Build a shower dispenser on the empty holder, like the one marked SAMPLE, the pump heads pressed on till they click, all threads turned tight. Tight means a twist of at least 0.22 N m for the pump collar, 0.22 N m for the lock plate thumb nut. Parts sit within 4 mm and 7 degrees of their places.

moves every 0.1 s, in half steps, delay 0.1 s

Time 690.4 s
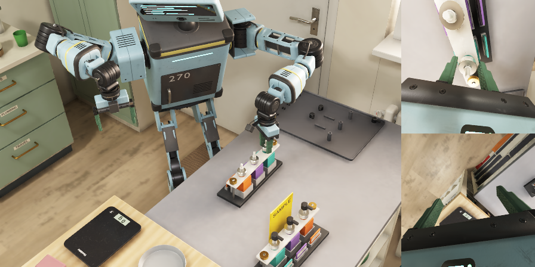C539 R410763588500600500595500530110e352699639 L546811603500600499443501582042e594742662

L500500500502388501500e499496498
L501498498501388502500
L501498498500386500500
L500500500500386500500
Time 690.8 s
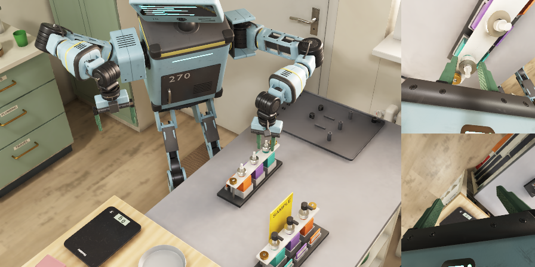C539 R410763588500600500595500530110e352699639 L546811603500600499401500512042e594741662

L499502502500388500500e501496502
L500500500500388500500
L500498500500388500500
L500500500501388502500e500496500
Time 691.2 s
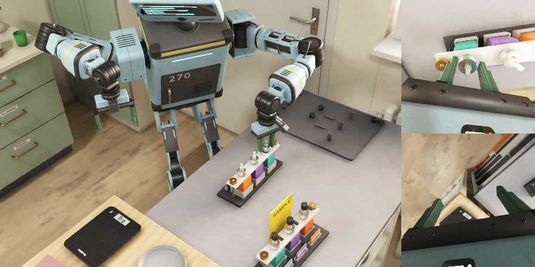C539 R410763588500600500595500530110e352699639 L546811603500600499426500433042e594741662

L500500500499390502500
L500500500500408500500
L500500500502436501460
L500500500502488501460
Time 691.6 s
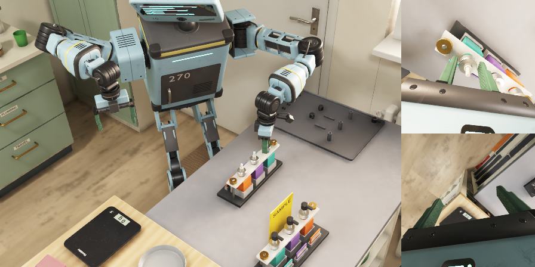C539 R410763588500600500595500530110e352699639 L546811603500600499484499401040e594741662

L500500500500540500460
L500502500498580499500
L501502498498604499500e500498500
L501502498498612499500
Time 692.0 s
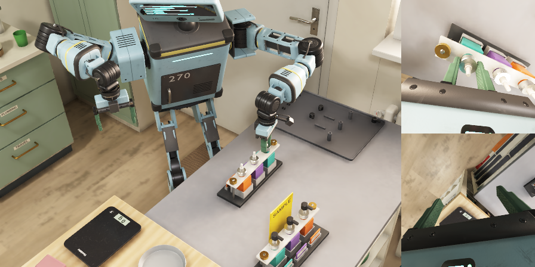C539 R410763588500600500595500530110e352699639 L546811603500600499446499416033e594741662

L501502498498612499500
L501502498498612499500
L499502498498612499500e500498500
L499502498498614499500
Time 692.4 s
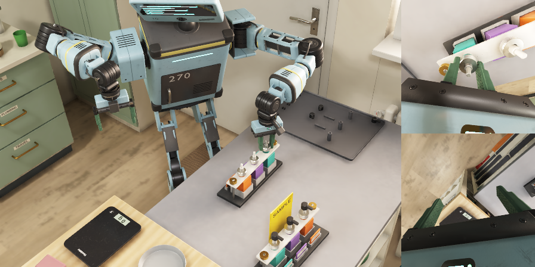C539 R410763589500600500595500530110e352699639 L546811603500600500401500485033e594742662

L499502498498614499500
L499502498498612499500
L499502498498612499500e500498500
L499502498498614499500
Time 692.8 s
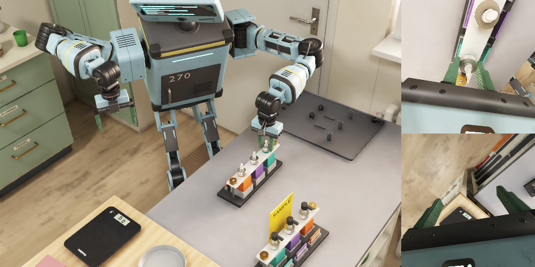C539 R410763589500600500595500530110e352699639 L546811603500600500430500572033e594742662

L499502498498614499500
L496502499498612501500
L496502499498612501500e501498502
L496502499498614501500
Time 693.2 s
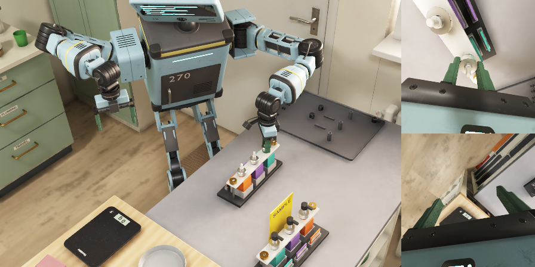C539 R410763588500600500595500530110e352699639 L546811603500600500497500600033e594742662

L496502499498614499500
L498502499498612501500
L498502499498612501500e500500500
L498502501498614499500
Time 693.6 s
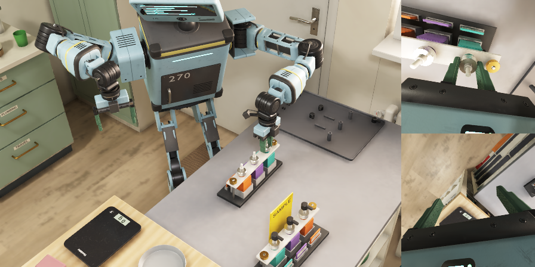C539 R410763588500600500595500530110e352699639 L546811603501600500580500560033e594742662

L498502501498614501500
L498502501499612502500
L498502501500608500500e500498500
L498502501500592500500
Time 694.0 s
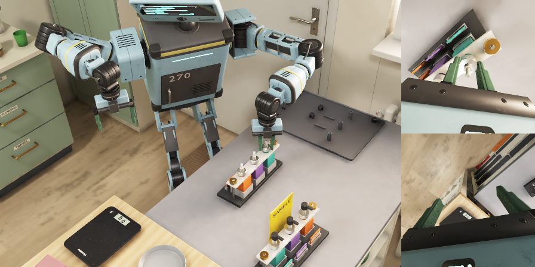C539 R410763588500600500595500530110e352699639 L546812603500600499598499480033e594742662

L499502502500568500500
L499500502500538500500
hold
hold
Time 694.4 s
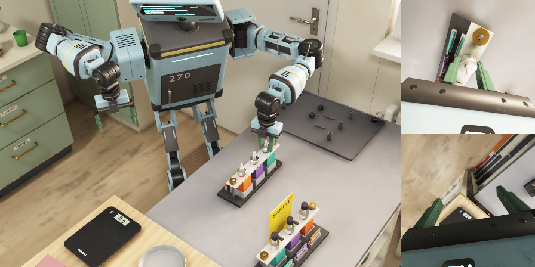C539 R410763588500600500595500530110e352699639 L546812603500600499586499450033e594743662

L500500500500474500510
L500500500500444500509
L500500500499416502500
L500500500499398502500e500496500
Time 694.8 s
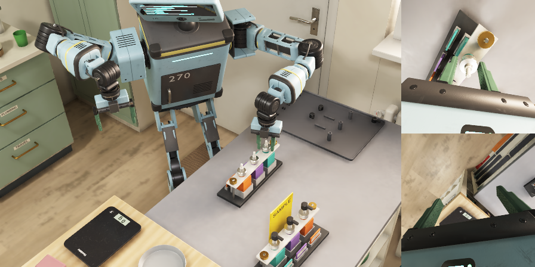C539 R410763588500600500595500530110e352699639 L546812603500600499599500485042e594743662

L500500500500390500500
L500500500502388501500
L500500500501388502500
L500500500499388502500e500496500
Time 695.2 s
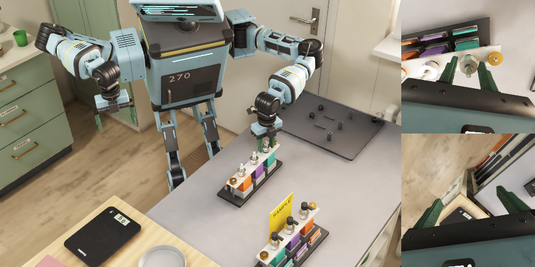C539 R410763588500600500595500530110e352699639 L546812603500600500584500555042e594743662

L500500500500388500500
L500500500500388500500
L500500500500386500500
L500500500500386500500e500496500
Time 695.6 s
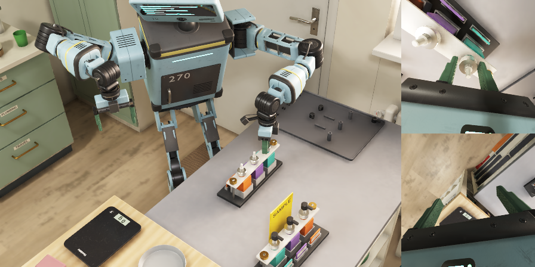C539 R410763588500600500595500530110e352699639 L546812603500600499503501600042e594743662

L500500500499388502500
L500500500499388502500
L500500500502388501500e501496502
L500500500502388501500
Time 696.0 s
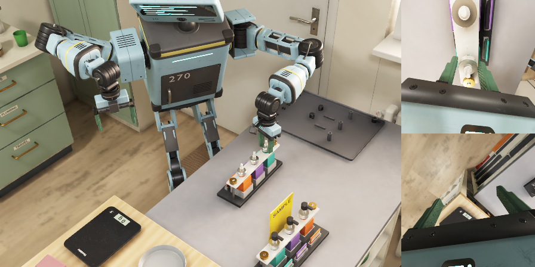C539 R410763588500600500595500530110e352699639 L546812603500600500427500568042e594742662

L501500498500388500500
L500500500500388500500e500496500
L500500500500388500500
L500500500499388502500
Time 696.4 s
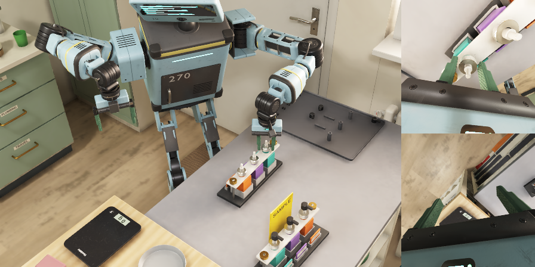C539 R410763588500600500595500530110e352699639 L546812603500600499400500491042e594742662

L500500500499386502500
L500500500500386500500e497494497
L500500500502388501500
L500500500502392501500
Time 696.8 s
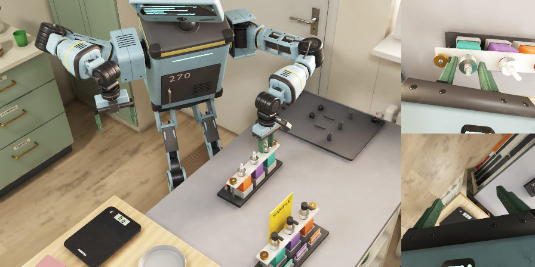C539 R410762588500600500595500530110e352699639 L546812603500600499433499425042e594742662

L500502500502408501500
L500500500500436500460
L500500500500490500460
L500500500500540500463e500494500
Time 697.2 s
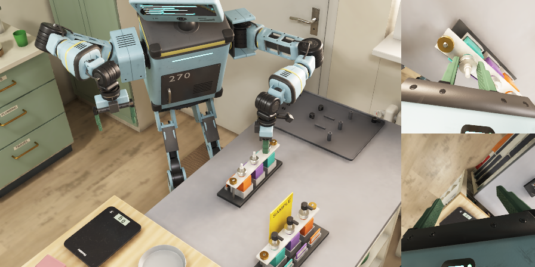C539 R410763588500600500595500530110e352699639 L546812603500600500481500402034e594742662

L500500500498580499500
L500500500498602499500
L500500500500610500500
L501500498500612500500e500498500
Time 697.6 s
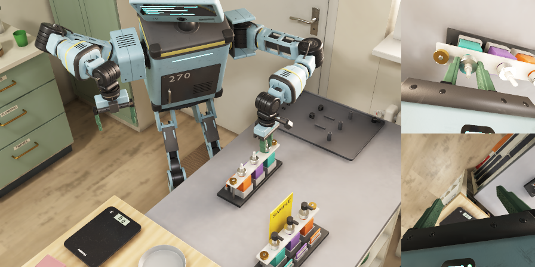C539 R410763588500600500595500530110e352699639 L546812603500600500423500437033e594742662

L501500498498614499500
L499500498498614499500
L499500498498612499500
L499500498498612499500e500498500
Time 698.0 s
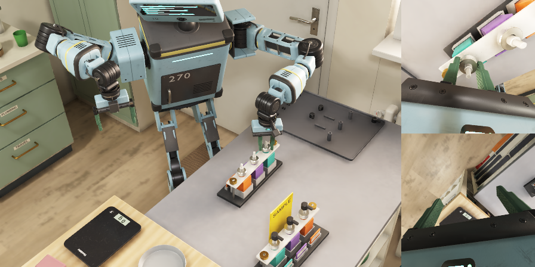C539 R410763589500600500595500530110e352699639 L546812603500600500400500506033e594742662

L498500499498614499500
L498500499498614499500
L498500499498612499500
L498500499498612499500e500496500
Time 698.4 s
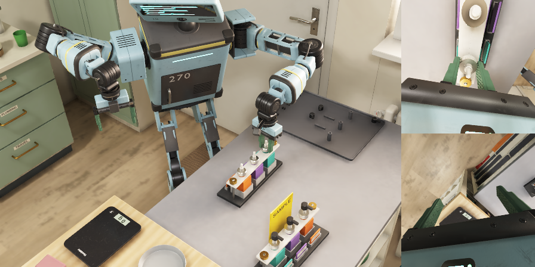C539 R410763588500600500595500530110e352699639 L546812603500600500447500585033e594743662

L498500499498612499500
L498500499498612499500
L498500499498614499500
L498500499498614499500e501498502
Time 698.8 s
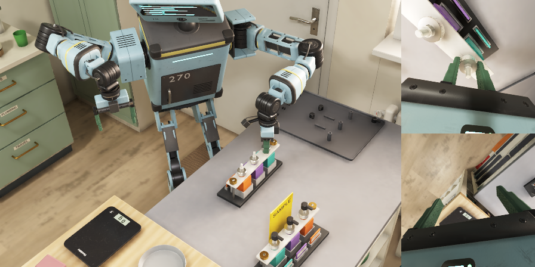C539 R410763588500600500595500530110e352699639 L546812603500600500529500596033e594743662

L498500499498612499500
L498500499498612499500
L498500499498612499500
L498500499500612500500e500496500
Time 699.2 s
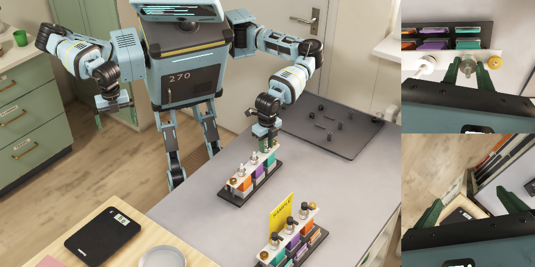C539 R410763588500600500595500530110e352699639 L546812603501600499591500542033e594743662

L498500499500614500500
L500500500500610500500
L500500500500592500500
L500500500500568500500
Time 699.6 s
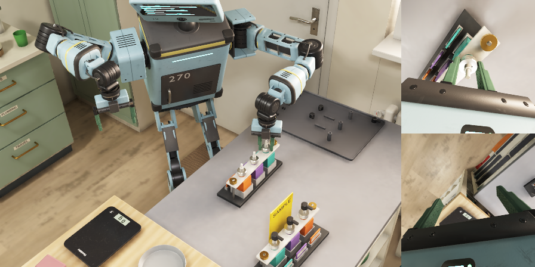C539 R410763588500600500595500530110e352699639 L546812603500600500594500465033e594743662

L500500500500538500500
hold
hold
hold
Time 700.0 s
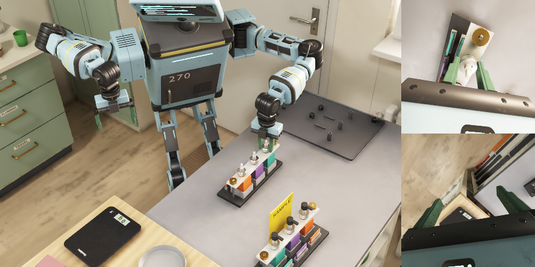C539 R410763588500600500595500530110e352699639 L546812603500600500586500449033e594743662

L500500500500474500510e500492500
L500500500500444500509
L500500500500416500500
L500498500500398500500
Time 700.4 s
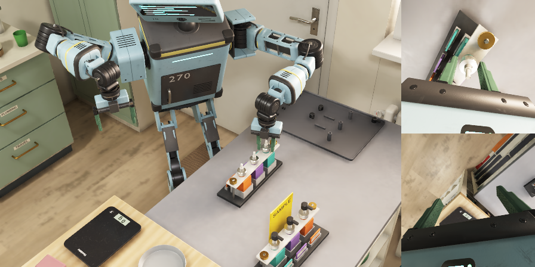C539 R410763588500600500595500530110e352699639 L546812603500600500599500485042e594743662

L500500500499390502500
L500500500499388502500e501496502
L500500500500388500500
L500500500500386500500
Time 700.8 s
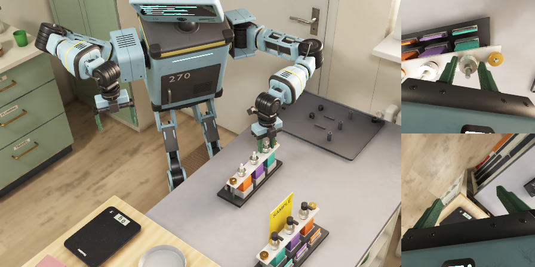C539 R410763588500600500595500530110e352699639 L546812603500600499584500555042e594743662

L500502500501386502500
L500500500501388502500e500496500
L500500500500388500500
L500500500500388500500
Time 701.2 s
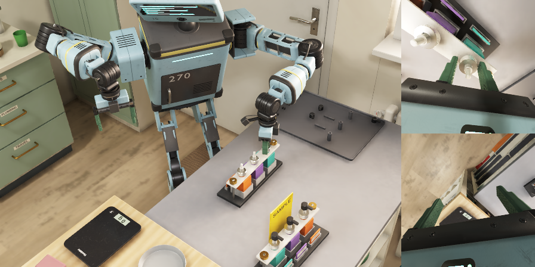C539 R410763588500600500595500530110e352699639 L546812603500600500503500600042e594742662

L500500500500388500500
L500500500500388500500e500496500
L500500500499386502500
L500498500499386502500
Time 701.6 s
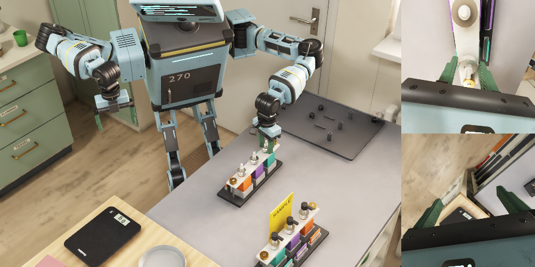C539 R410763588500600500595500530110e352699639 L546812603500600499427500568042e594742662

L500500500502388501500e497496497
L500500500502388501500
L498500499500388500500
L500500500500388500500
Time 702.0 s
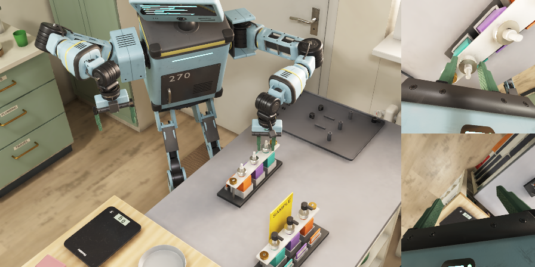C539 R410763588500600500595500530110e352699639 L546812603500600500400500490042e594742662

L500500500500388500500e500496500
L500500500500386500500
L500500500499388502500
L500500500499392502500e500496500
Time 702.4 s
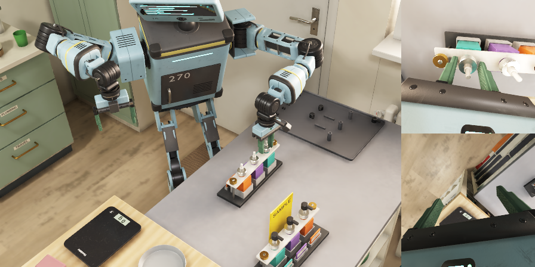C539 R410763588500600500595500530110e352699639 L546812603500600499442499419042e594742662

L500500500502408501500
L500498500502436501460
L500500500500488500460
L500502500498542499466
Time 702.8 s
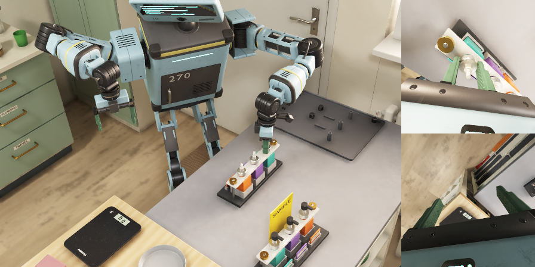C539 R410763588500600500595500530110e352699639 L546812603500600499485499401034e594741662

L500502500500582500500
L500502500500606500500
L500502500498614499500e500498500
L501502498498616499500
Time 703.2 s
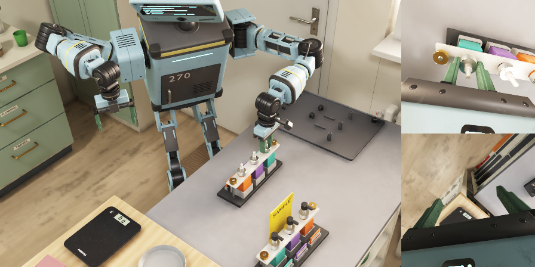C539 R410763588500600500595500530110e352699639 L546812603500600500421500438033e594742662

L501502498498616499500
L501502498498616499500
L501502498498616499500e500498500
L499502498498614499500
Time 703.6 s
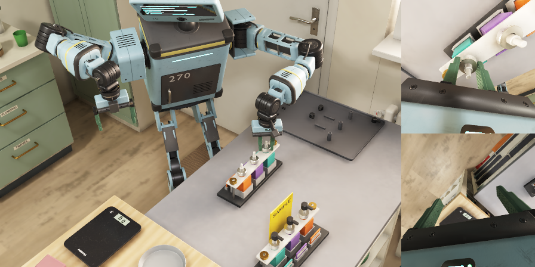C539 R410763589500600500595500530110e352699639 L546812603500600500400500510033e594743662

L499502498498616499500
L498502499498616499500
L498502499498616499500e500498500
L498502499498616499500
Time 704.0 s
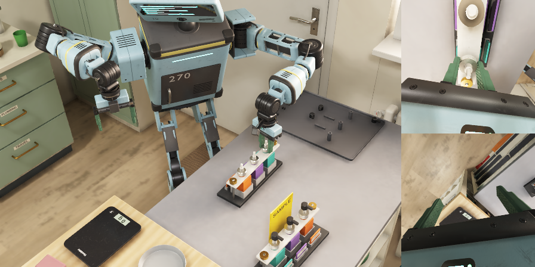C539 R410763588500600500595500530110e352699639 L546812603500600500453500588033e594742662

L498502499498616499500
L498502499498616499500
L498502499498616499500e500498500
L498502499498616499500
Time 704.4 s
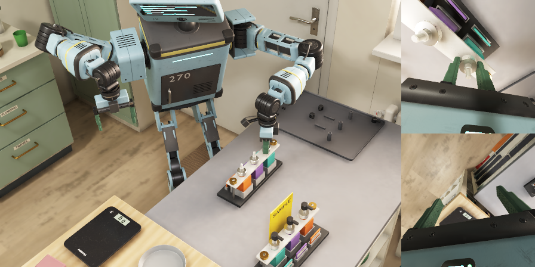C539 R410763588500600500595500530110e352699639 L546813603500600500537500593033e594743662

L498502499498616499500
L500500500500614500500
L501500498500596500500e500498500
L499500498500572500500
